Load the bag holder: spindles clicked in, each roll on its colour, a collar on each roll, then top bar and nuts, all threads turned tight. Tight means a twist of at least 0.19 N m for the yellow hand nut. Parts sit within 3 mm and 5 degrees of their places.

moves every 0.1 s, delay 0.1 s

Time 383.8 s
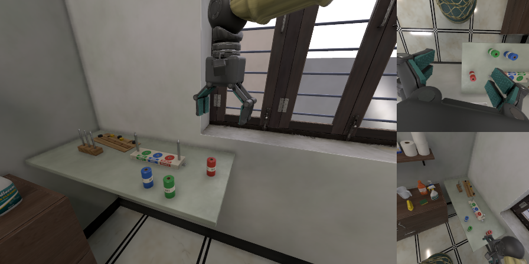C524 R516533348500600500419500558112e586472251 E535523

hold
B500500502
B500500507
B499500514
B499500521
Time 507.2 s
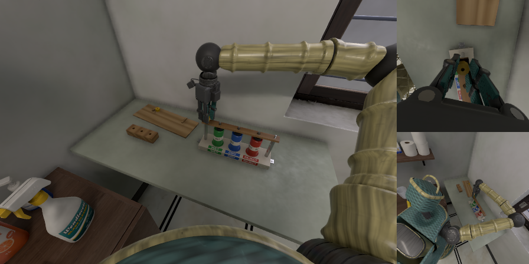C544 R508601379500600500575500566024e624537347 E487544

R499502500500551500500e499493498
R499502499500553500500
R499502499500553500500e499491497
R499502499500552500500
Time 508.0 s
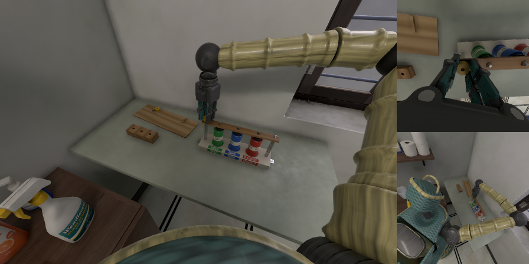C544 R508601379500600500568500427024e622528345 E487544

R498502500501552501500e497489496
R498502500500552500500
R498502500500553500500e496489497
R498502500501553500500
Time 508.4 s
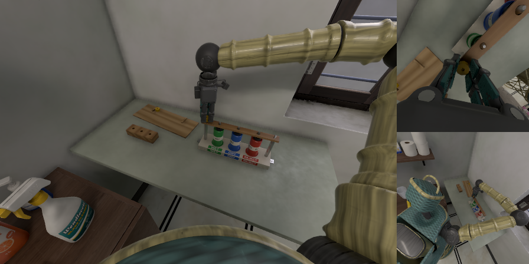C544 R508601379500600500487500401024e621522343 E487544

R498502500501553500500e496487496
R498502500501552500500
R498502501501552500500e494486495
R498502501501553500500
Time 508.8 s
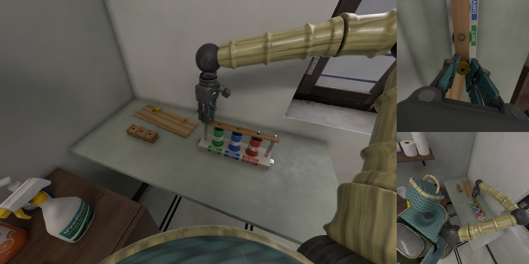C544 R508601379500600500428500431024e619518341 E487544

R498502501501553500500e493484494
R499502501501553500500
R499502501500552500500e492482493
R499502501500552500500e491482493
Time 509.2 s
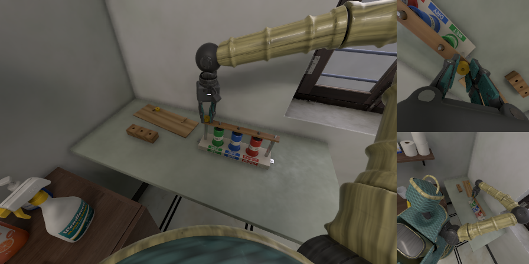C544 R508601379500600500400500502024e616510338 E487544

R499502501501553500500e490481493
R499502501501553500500
R499502501501553500500e488479491
R499502501501553500500
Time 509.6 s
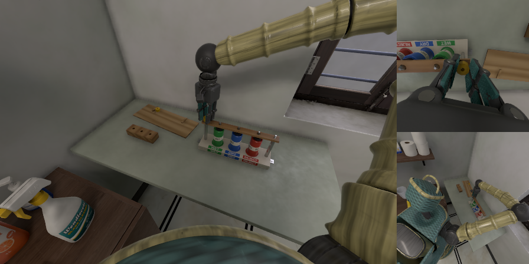C544 R508601379500600500431500572024e612502335 E487544

R500502501501552501500e485477489
R500502501501549500500e485479489
R500502500501531500500
hold
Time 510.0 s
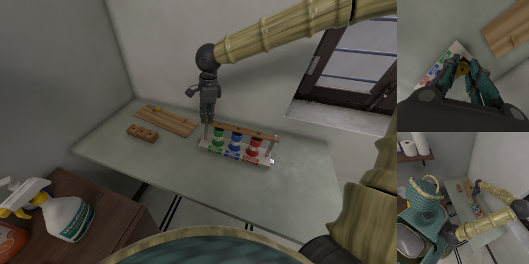C544 R508601379500600500498500600024e605492330 E487544

R500502500501502500500
hold
hold
R500502500501491500511
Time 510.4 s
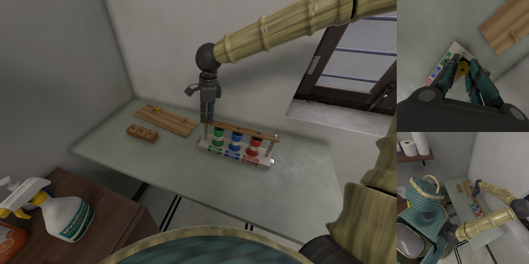C544 R508601379500600500500500600024e605492329 E487544

R500502500501481500500
R500502500500467500500e512516509
R499500500500454500500e516523512
R500500501500448500500e516523511
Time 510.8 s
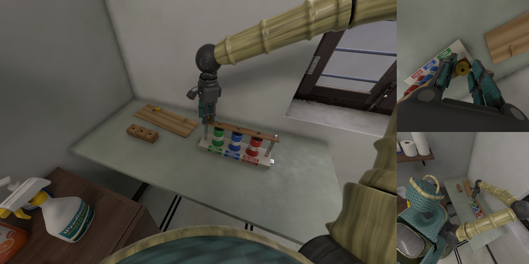C544 R508601379500600500463500593035e608495331 E487544

R500500500500448500500e513522510
R499499499500448500500e512521509
R499499499500448500500e511521509
R500500500500448500500
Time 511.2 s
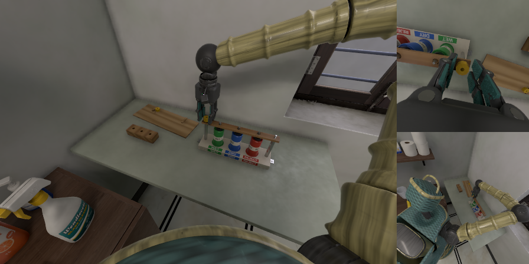C544 R508601379500600500408500539035e614505336 E487544

R500501500500448500500e508519508
R500500500500448499500
R499500500500448500500e507517507
R499500500500448500500e507518507
